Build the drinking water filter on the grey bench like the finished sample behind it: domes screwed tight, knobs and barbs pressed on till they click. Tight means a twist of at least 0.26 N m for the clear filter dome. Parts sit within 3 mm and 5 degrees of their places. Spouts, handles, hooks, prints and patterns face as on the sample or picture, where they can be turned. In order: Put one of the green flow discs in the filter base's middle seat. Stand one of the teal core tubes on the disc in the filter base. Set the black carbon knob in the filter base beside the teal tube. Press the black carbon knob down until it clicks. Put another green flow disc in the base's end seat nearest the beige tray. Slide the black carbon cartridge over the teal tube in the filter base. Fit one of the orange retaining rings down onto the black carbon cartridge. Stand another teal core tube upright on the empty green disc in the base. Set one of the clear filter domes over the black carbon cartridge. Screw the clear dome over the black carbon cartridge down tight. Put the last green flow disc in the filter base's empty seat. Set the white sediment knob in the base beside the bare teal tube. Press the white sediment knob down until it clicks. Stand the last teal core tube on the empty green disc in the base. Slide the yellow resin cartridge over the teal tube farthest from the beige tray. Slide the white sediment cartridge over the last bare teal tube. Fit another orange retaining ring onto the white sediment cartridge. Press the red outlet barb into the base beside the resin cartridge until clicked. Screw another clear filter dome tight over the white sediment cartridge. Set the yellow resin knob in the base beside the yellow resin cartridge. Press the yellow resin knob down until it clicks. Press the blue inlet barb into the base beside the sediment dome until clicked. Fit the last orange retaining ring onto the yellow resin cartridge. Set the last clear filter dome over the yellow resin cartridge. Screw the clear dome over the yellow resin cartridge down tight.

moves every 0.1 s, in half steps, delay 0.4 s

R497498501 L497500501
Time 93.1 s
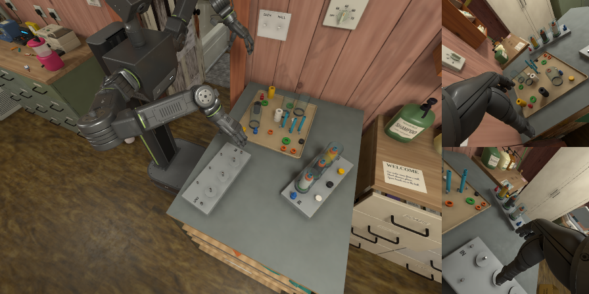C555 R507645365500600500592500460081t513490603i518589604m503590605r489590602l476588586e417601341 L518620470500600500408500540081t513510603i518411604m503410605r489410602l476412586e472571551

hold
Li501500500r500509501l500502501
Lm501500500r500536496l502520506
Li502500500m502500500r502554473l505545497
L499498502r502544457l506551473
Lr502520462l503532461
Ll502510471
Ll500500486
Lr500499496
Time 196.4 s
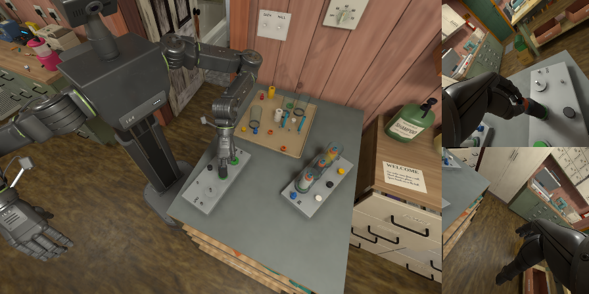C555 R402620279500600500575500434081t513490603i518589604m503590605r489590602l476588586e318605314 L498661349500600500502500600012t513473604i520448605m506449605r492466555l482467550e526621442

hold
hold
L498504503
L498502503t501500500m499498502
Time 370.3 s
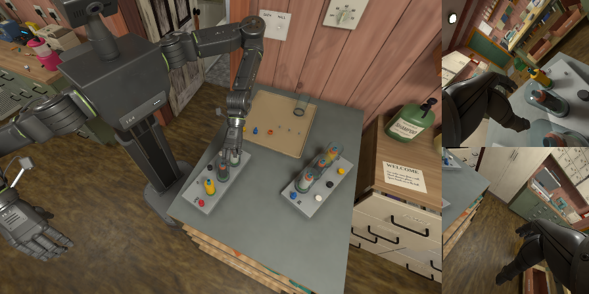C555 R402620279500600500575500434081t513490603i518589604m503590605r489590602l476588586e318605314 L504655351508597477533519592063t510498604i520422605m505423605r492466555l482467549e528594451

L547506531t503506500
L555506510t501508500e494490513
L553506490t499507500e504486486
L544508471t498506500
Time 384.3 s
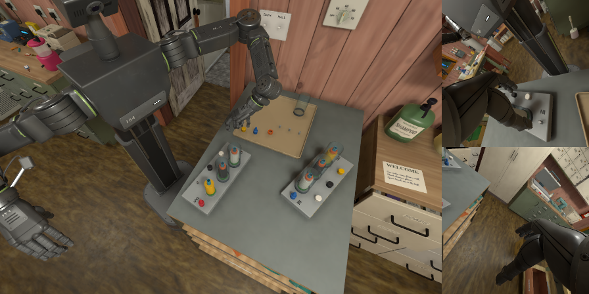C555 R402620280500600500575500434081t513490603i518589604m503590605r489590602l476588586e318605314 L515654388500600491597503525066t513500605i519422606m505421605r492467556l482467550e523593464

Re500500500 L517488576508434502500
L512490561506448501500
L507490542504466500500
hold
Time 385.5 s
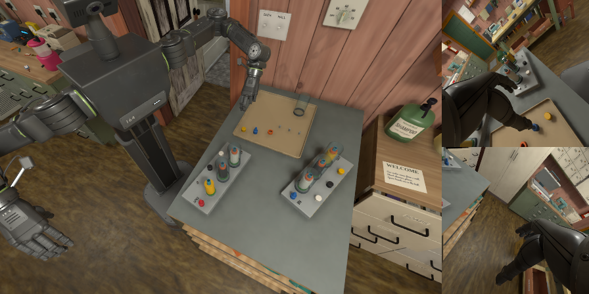C555 R402620280500600500575500434081t513490603i518589604m503590605r489590602l476588586e318605314 L523651417500600500536500593066t513500605i519422606m505421605r492467556l482467550e493602498

L499620502500468500500t501490500i500504500m500505499r500500499
L499632502500466500500t500501500m500502500r500499500
L499632502499466497500t500499500i500502500m500502500
L499626502499468497500t501483497i500510499m500509498r500500499l500499499
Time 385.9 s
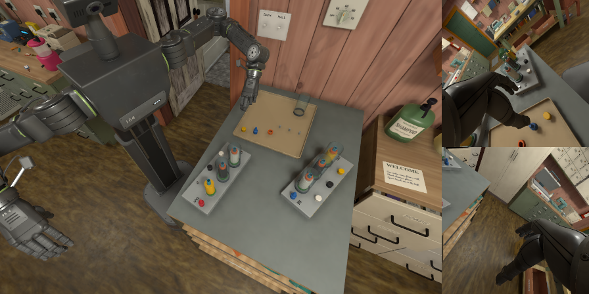C555 R402620280500600500575500434081t513490603i518589604m503590605r489590602l476588586e318605314 L523654417500600500531500595050t513492605i519429606m505430606r492467556l482467550e492602499

L498606503499476497500t500499500i500502500m500499500r500501500l500500501
L498582503501484498500l500500501
L499550502500490500500m500495501r500500501
hold
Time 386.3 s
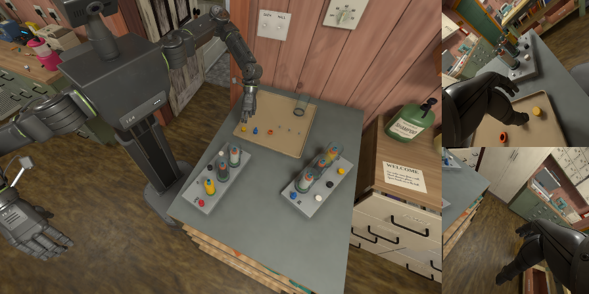C555 R402620280500600500575500434081t513490603i518589604m503590605r489590602l476588586e318605314 L524675417499600500513500599042t513488605i519433606m505434605r492466556l482467550e494601498

L499508502
hold
L499500502
hold
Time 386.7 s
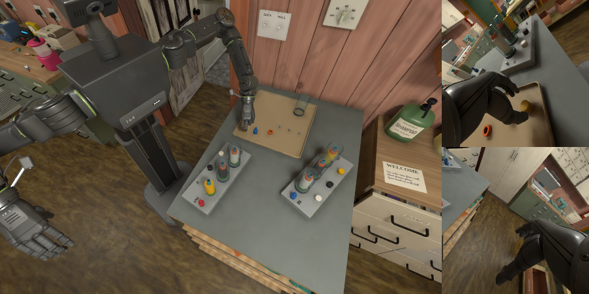C555 R402620280500600500575500434081t513490603i518589604m503590605r489590602l476588586e318605314 L524687417500600500503500600041t513487605i519434606m505433605r492467556l482467550e499602494

hold
L500518500t500494500i500506500m500505500
L499534502
L499534502t500494500i500506500m500505500
Lt500495500i500506500m500505500
Lt500495500i500506500m500505500
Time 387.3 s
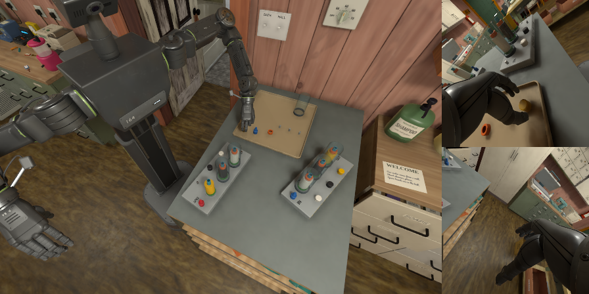C555 R402620280500600500575500434081t513490603i518589604m503590605r489590602l476588586e318605314 L524688417500600500503500600042t513488605i519434606m505433605r492466556l482467550e499602494

Lt500495500i500507500m500505500
Lt500495500i500507500m500505500
Lt500497500m500505500
Lt500500499i500501499m500505500
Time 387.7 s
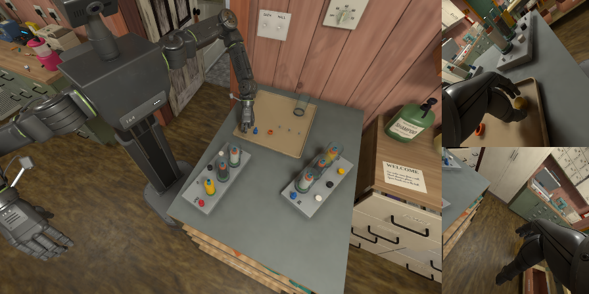C555 R402620280500600500575500434081t513490603i518589604m503590605r489590602l476588586e318605314 L524693417499600500503500600028t513481605i519441606m505439605r492466556l482467550e502602492

Lt500496499i500504499m500501500
Lt501489497i500506498m500501499r500500499l501500499
Lt501484496i499509498m500503498r500500497l501500498
Li499508498m500504498
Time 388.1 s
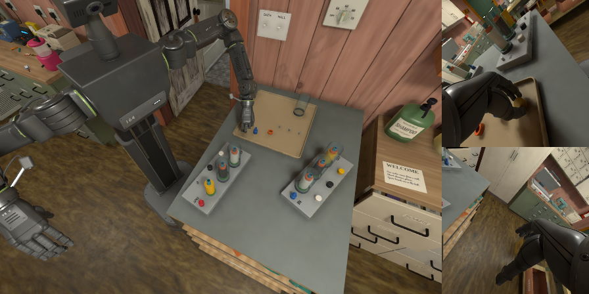C555 R402620280500600500575500434081t513490603i518589604m503590605r489590602l476588586e318605314 L524693417500600500503500600019t513478605i520447606m505445605r492466556l482467550e502602492

Lt502487497m500505498l501500498
Lm500506498r500500498l501500498
Lr500500498
L498500499t502486496i498508497r500500498l500500498
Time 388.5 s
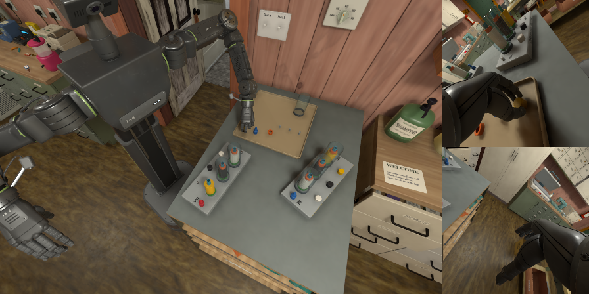C555 R402620280500600500575500434081t513490603i518589604m503590605r489590602l476588586e318605314 L524693417500600500503500600018t512477605i521448606m505446605r492466555l482467550e502602492

Lr500500498l500500498
Li498509497r500500498
Lt503485496r500500498l500500498
Lm500506497r500499498
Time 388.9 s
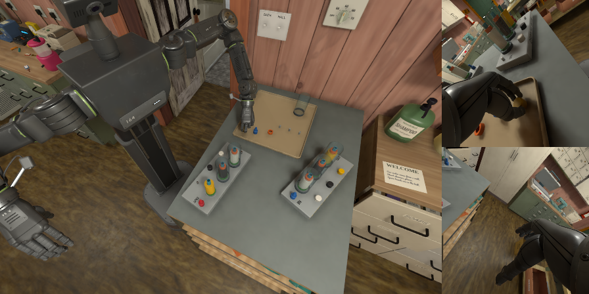C555 R402620280500600500575500434081t513490603i518589604m503590605r489590602l476588586e318605314 L524693417500600500503500600017t512477605i521448606m505446605r492467552l483467547e502602492

Ll500499499
Ll500499499
L500484500t503484495r500499499
L500458500t503483495m499506498l500499499
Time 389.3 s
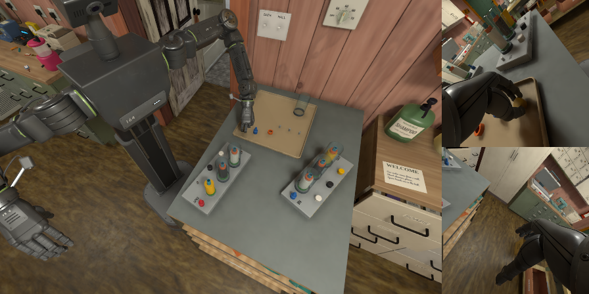C555 R402620280500600500575500434081t513490603i518589604m503590605r489590602l476588586e318605314 L523693417500600500503500600017t512477605i521449606m505446605r492467550l482467545e502602492

L499422497i497510497
L497390493r499499499e446492538
L495372478500498500500m500507497e454496533
L489370456500496500500
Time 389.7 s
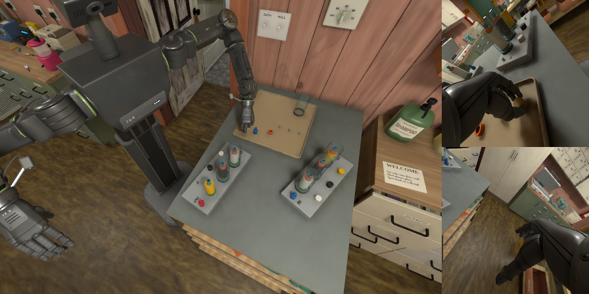C555 R402620280500600500575500434081t513490603i518589604m503590605r489590602l476588586e318605314 L523692417499600500503500600017t513477605i521449606m506446605r492465548l482466543e502602492

L482382430500494500500
L476398405500494500500
L469416387500494500500
L460432377500494500500
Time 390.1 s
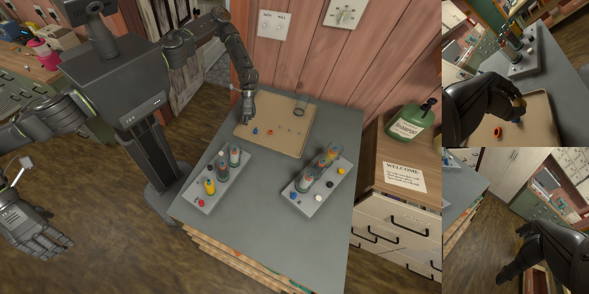C555 R402620280500600500575500434081t513490603i518589604m503590605r489590602l476588586e318605314 L523675415500600500502500600017t514477605i520448606m505446605r491465547l482465543e495601497

L451448374498494499500
L442458373498494499500t501483495m500506498
L432468374497494501500
L424474376497492501500e590490368
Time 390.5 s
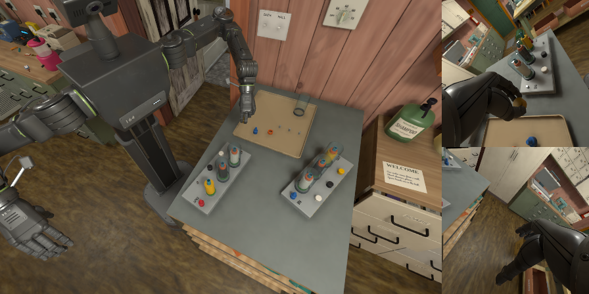C555 R402620280500600500575500434081t513490603i518589604m503590605r489590602l476588586e318605314 L520659400500600501499499600017t514477605i520448606m505447604r491464547l482465543e499601494

L417482379e582490355
L410486384497492501500e572490345
L403494391e558496334
L396502398497494501500
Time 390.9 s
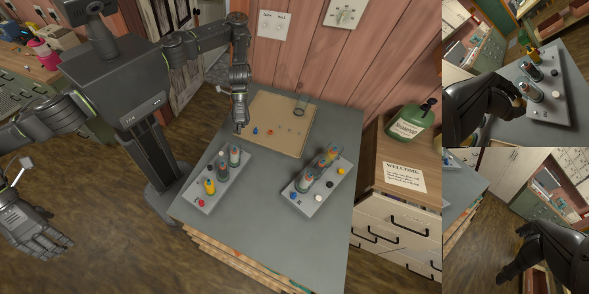C555 R402620280500600500575500434081t513490603i518589604m503590605r489590602l476588586e318605314 L511652380500600501496499600017t513477605i520448606m505446605r491464547l482465543e515600479

L391514405497494501500
L387530412499492502500
L393550422e493546336
L401574435500494500500e479562354
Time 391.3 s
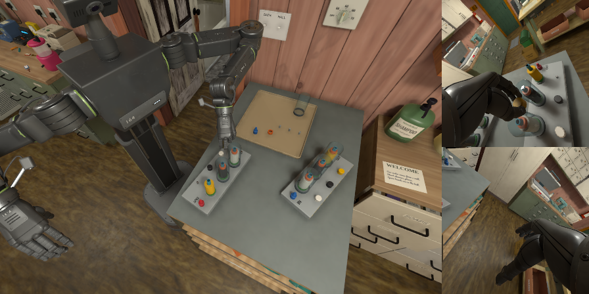C555 R402620279500600500575500434081t513490603i518589604m503590605r489590602l476588586e318605314 L496650360500600501492499600017t513477605i520448606m505446605r491464547l482465543e527599454

L423598453498494499500e473578392
L448616473e473586434
L471616489497496501500e476584471
L487602502e482566491
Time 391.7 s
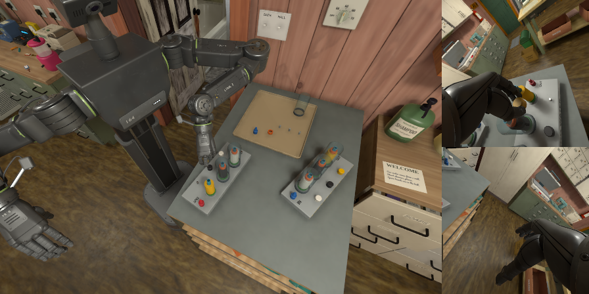C555 R402620279500600500575500434081t513490603i518589604m503590605r489590602l476588586e318605314 L479656346500600501488499599017t513477605i520448606m505446605r491464547l482465543e530603426

L495572504
L500542504
hold
hold
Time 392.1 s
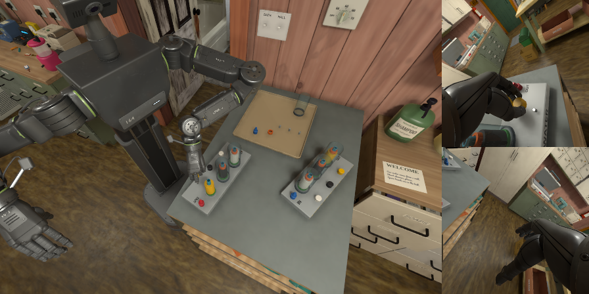C555 R402620279500600500575500434081t513490603i518589604m503590605r489590602l476588586e318605314 L471673340500600500486500599017t513477605i520448606m505446605r491464547l482465543e526615412

hold
hold
Lt501484495i499511496
hold
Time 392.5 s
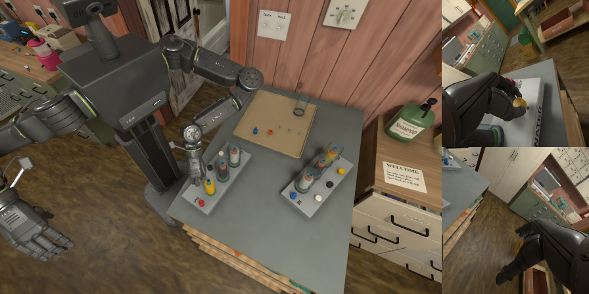C555 R402620279500600500575500434081t513490603i518589604m503590605r489590602l476588586e318605314 L470681341500600500485500599017t513477605i520448606m505446605r491464547l482465543e524621412

L501498506
hold
hold
hold
hold
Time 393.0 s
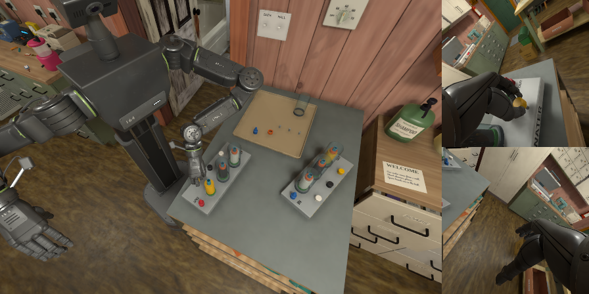C555 R402620279500600500575500434081t513490603i518589604m503590605r489590602l476588586e318605314 L470681341500600500485500599016t512477605i521449606m505446605r491464547l482465543e524621412

L501502503498500503500
L501506503497500505500
L501510503497500505500t504483495
L499510502
L499514502
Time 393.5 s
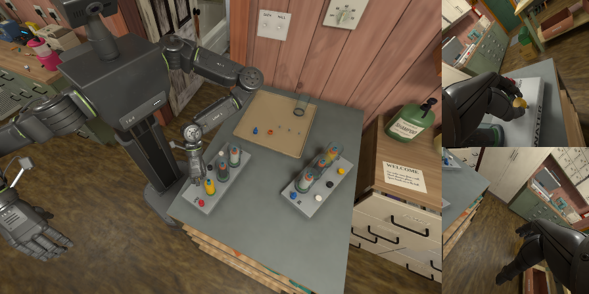C555 R402620279500600500575500434081t513490603i518589604m503590605r489590602l476588586e318605314 L470681341500600500485500599016t511477604i521449606m505446605r491464547l482465543e524621412

L498518503
L500516504
hold
L501502503
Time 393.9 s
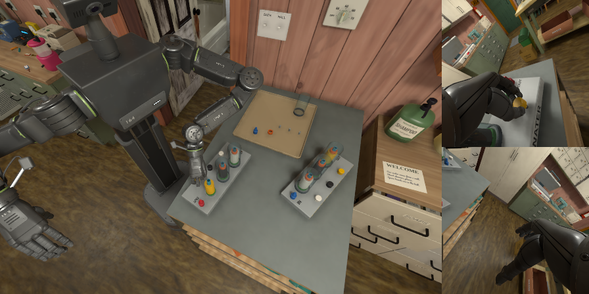C555 R402620279500600500575500434081t513490603i518589604m503590605r489590602l476588586e318605314 L471682341497600499485501599016t512477605i521449606m505446605r491464547l482465543e524622414

hold
hold
L499506502
L499514502
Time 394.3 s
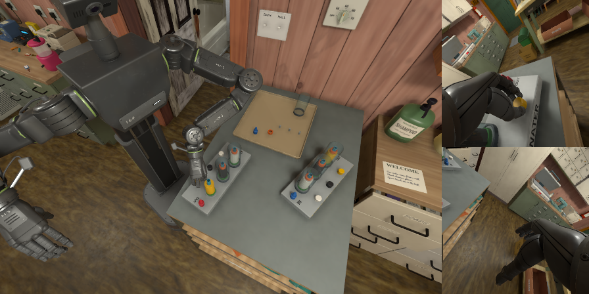C555 R402620279500600500575500434081t513490603i518589604m503590605r489590602l476588586e318605314 L470684341497600499485501599016t512477605i521449606m505446605r491464547l482465543e524624414

hold
hold
L501502503
hold
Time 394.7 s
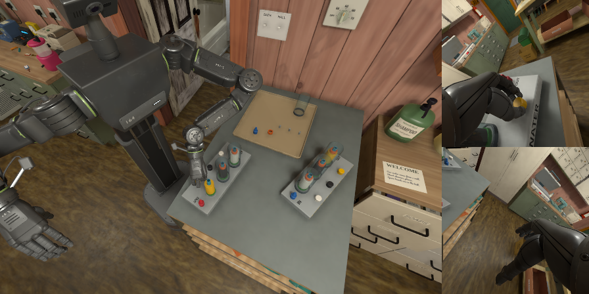C555 R402620279500600500575500434081t513490603i518589604m503590605r489590602l476588586e318605314 L470685341497600499485501599016t512477605i521449606m505446605r491464547l482465543e524624414

hold
L501500503t502491498i499505498m500503499
L501498503t499500500i500501500m500501500
Lt500501500i500499500m500499500
L501496503t500501500i500498500m500498500
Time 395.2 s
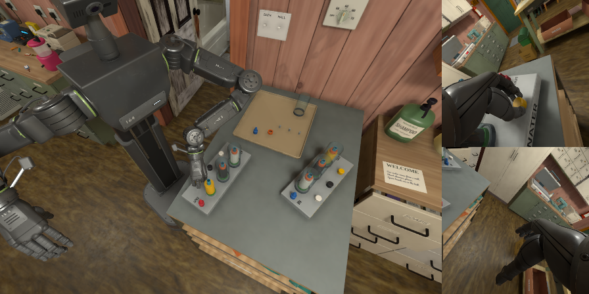C555 R402620279500600500575500434081t513490603i518589604m503590605r489590602l476588586e318605314 L470686341497600499485501599017t512477605i521449606m505446605r491464547l482465543e523625414

L499488502502500497500t500501500i500498500m500497500
L499478502503500495500t500502500i500497500m500497500
L499472502t500504500i499493500m500496500r500500502l500500502
L500472504t501502500m500498500r500501503l500501503
L501480503i499496499r500502504l500501505
Lr500501505
hold
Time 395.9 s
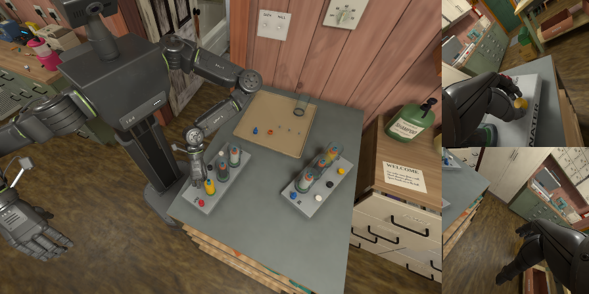C555 R402620279500600500575500434081t513490603i518589604m503590605r489590602l476588586e318605314 L471685341499600499485500599022t512479605i521446606m505443605r491464547l482465543e524624413

Lr500500503l500500501
Ll500500501
Lr500500502
Lt500494499i500504500m500505500l501501502
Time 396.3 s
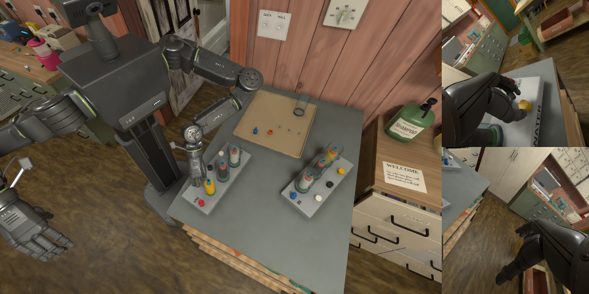C555 R402620279500600500575500434081t513490603i518589604m503590605r489590602l476588586e318605314 L471681341500600500485500599028t513482605i520440605m505441605r491466552l482466547e524622413

Ll501501501
Lt500495500i500504500m500505500
Lt500497500i500504500m500505500
Lt500497500i500504500m500505500
Lt500497500i500504500m500505500
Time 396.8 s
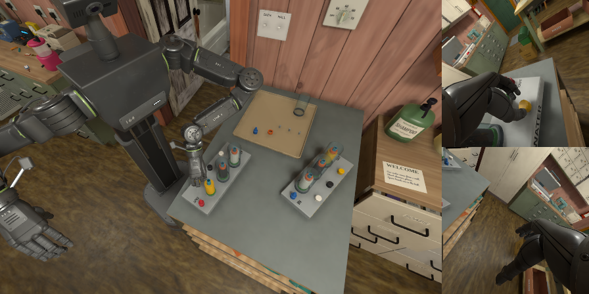C555 R402620279500600500575500434081t513490603i518589604m503590605r489590602l476588586e318605314 L471681341500600500485500599024t513479604i520442605m505443605r491466556l482467550e524622413

Lt500496500i500504500m500505500
Li500504500m500505500
Lt500496500i500504500m500505500
Lt500496500i500504500m500505500
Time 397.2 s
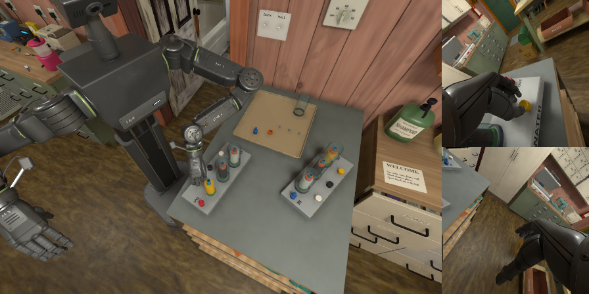C555 R402620279500600500575500434081t513490603i518589604m503590605r489590602l476588586e318605314 L471681341500600500485500599014t513474604i520447605m505449605r491466556l482467550e524622413

Lt499496500i500505500
Lt499496500i500505500
L500504504t500496500i500505500
L500512504t500496500
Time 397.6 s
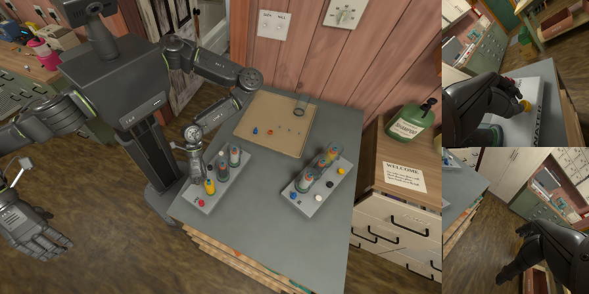C555 R402620279500600500575500434081t513490603i518589604m503590605r489590602l476588586e318605314 L471681341500600500485500599004t513470604i520452605m505455605r491466556l482467550e524622413

L500520504t500496499i499502499m500503499r500500499
L502522504t501491496i498504498m499505497r500500498l500500498
L502518504t501492497m499504498r500500497l501500498e498502499
Lt501494498i499503499m500503499l501500498e498502499
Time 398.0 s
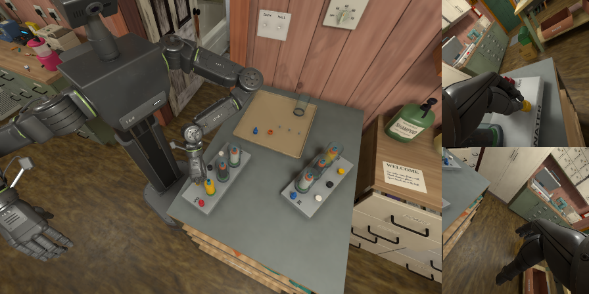C555 R402620279500600500575500434081t513490603i518589604m503590605r489590602l476588586e318605314 L471682341500600500485500599000t513466605i520457606m505458606r491466556l482467550e524622413

L503514502t501490497i499505499m500504498r500500498l501500498
Lt501488496m500504498r500500498
Li499505498r500500498l500500498
Lr500500498l500500498
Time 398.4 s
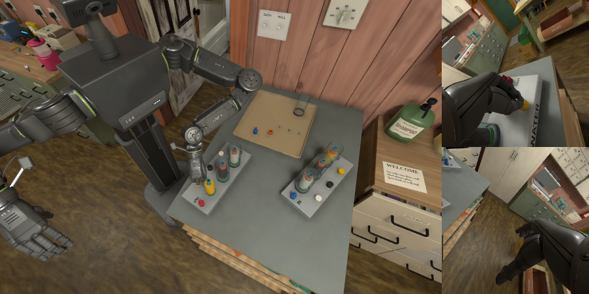C555 R402620280500600500575500434081t513490603i518589604m503590605r489590602l476588586e318605314 L470684341500600500486500599000t513465604i519458605m505459605r491466553l482467548e524623413

Lt501490496i499504498
L501506503t500497498i500499499m500498499l501500500
L500496504t500510500i501488501m500486501r500500502l500500502
L500478504t499519501i501483501m501479501r500499504l500500503
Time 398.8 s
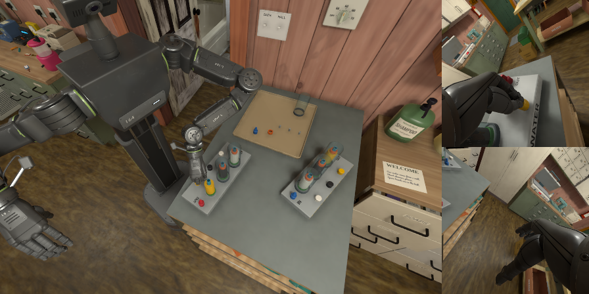C555 R402620280500600500575500434081t513490603i518589604m503590605r489590602l476588586e318605314 L470684341499600500486500599000t513464604i520459605m505460605r492467551l482467546e524623413

L501452503t500520501i500480501m500482501l500501503
L502414504498498499500i499486500m500489500r500499503l500500501e512450496
L507386507499494497500t500505500i499494500r500500502l500500502e517430496
L526374516500490500500m500499500e521414515
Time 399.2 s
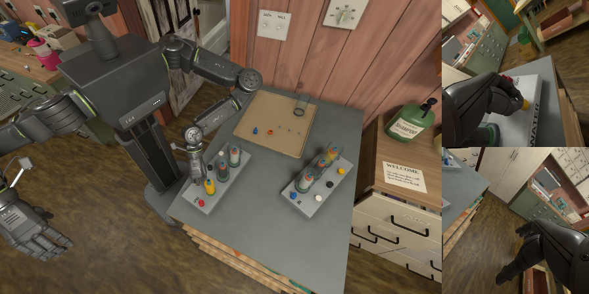C555 R402620279500600500575500434081t513490603i518589604m503590605r489590602l476588586e318605314 L470684341499600500485500599002t513468604i520454605m505452605r492467552l482467546e524623413

L552380527500488500500e523400542
L580400542500484500500e525402578
L600420554500484500500e522416610
L612444566500482500500
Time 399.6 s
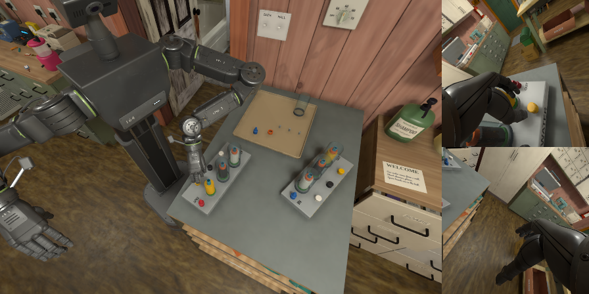C555 R402620279500600500575500434081t513490603i518589604m503590605r489590602l476588586e318605314 L471670342500600500484500599035t513484605i520437606m505437605r492466555l482468549e526617413

L618462575500482500500
L619480582500482500500
L617490588501482498500
L611500594501482498500
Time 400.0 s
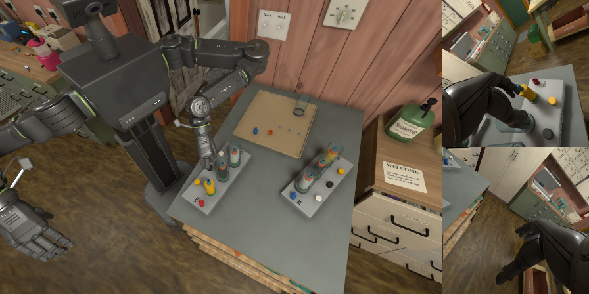C555 R402620279500600500575500434081t513490603i518589604m503590605r489590602l476588586e318605314 L484655348500600500475500597034t513484605i520437606m505437605r492466556l482467550e530602423

L605506600501482498500
L599512606500482500500
L594518611500482500500
L586524616500482500500
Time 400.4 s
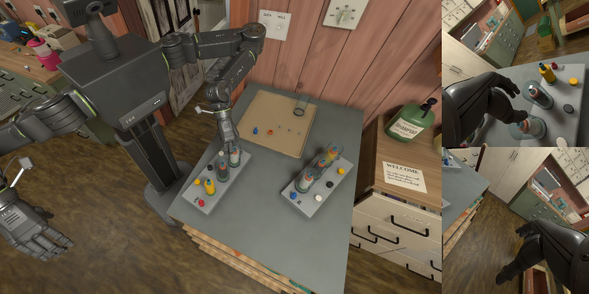C555 R402620279500600500575500434081t513490603i518589604m503590605r489590602l476588586e318605314 L503651361500600499466500594034t513484605i520437606m505437605r492466556l482467550e529598448

L581530617503482499500
L574536620503482499500
L567546621501482498500
L559560618500482500500
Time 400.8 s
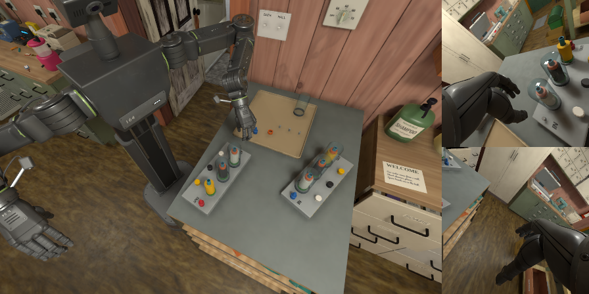C555 R402620279500600500575500434081t513490603i518589604m503590605r489590602l476588586e318605314 L519653377500600499457501590034t513484605i520437606m505437605r492466556l482467550e520600471

L550574610500482500500e434502554
L539592594500482500500e457504532
L528602573501484498500e479508515
L516596547501488498500
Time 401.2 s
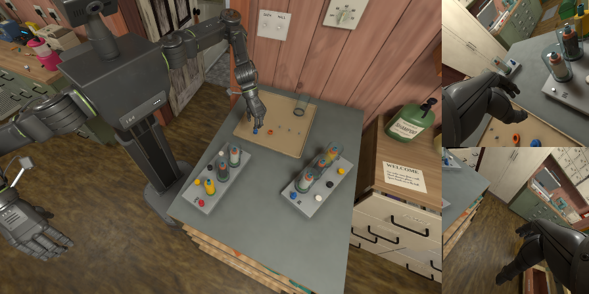C555 R402620280500600500575500434081t513490603i518589604m503590605r489590602l476588586e318605314 L531659396500600500448500585034t513484605i520437606m505437605r492466556l482467550e507600487

L508580526503492499500
L501550510
hold
L499508502
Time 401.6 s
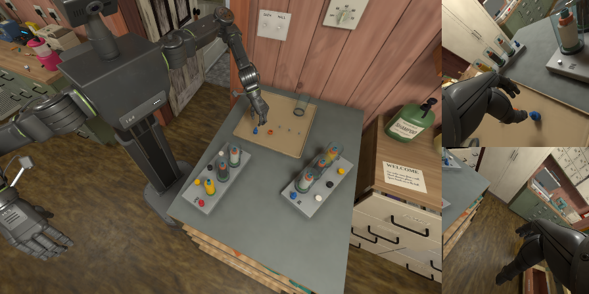C555 R402620280500600500575500434081t513490603i518589604m503590605r489590602l476588586e318605314 L538674411500600499440500580034t513484605i520437606m505437605r492466556l482467550e499601494

hold
hold
hold
hold
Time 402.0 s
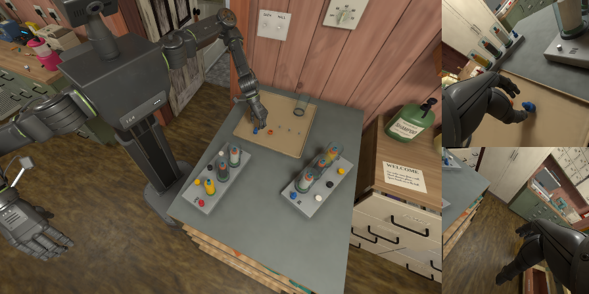C555 R402620280500600500575500434081t513490603i518589604m503590605r489590602l476588586e318605314 L538682413500600500438500579034t513484605i520437606m505437605r492466556l482467550e501602493

hold
L498498499
hold
hold
L498500499
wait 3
L499514502t500496500i500505500m500503500
L499528502t500494500i500507500m500505500
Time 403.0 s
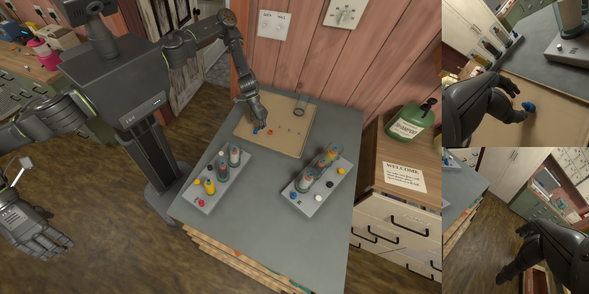C555 R402620280500600500575500434081t513490603i518589604m503590605r489590602l476588586e318605314 L538682413500600500438500579034t513484605i520437606m505437605r492466556l482467550e501602492

L499538502t500494500i500507500m500505500
L499536502t500494500i500507500m500505500
L499526502t500495500i500507500m500505500
Lt500495500i500507500m500505500
